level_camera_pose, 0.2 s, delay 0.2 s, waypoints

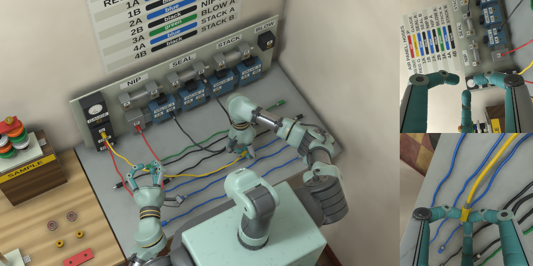R 147 1716 931, 13 97 -20, -50 24 83, 10, tips 0 -18 133, 8 8 131, -7 7 130. L -165 1491 772, -7 0 100, 30 95 2, 29, tips 0 23 132, 19 -11 132, -19 -11 132. Base. Camera 1761, -1 86 51, 100 1 0
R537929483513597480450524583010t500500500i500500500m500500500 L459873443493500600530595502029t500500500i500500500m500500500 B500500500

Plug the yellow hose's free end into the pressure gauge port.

R534922478505600495444507582000t500508496i495494495m505494495 L459873443493501600530595502029t500500501
